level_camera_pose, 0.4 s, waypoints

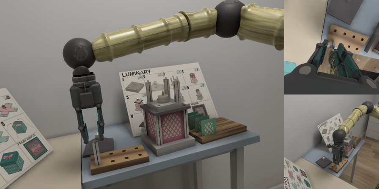R -168 213 545, 0 100 0, 96 0 26, 30. Camera 335, -2 20 98, 99 10 0
R458553386500600500596500526030

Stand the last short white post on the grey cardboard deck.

R458562386500600500597500526030
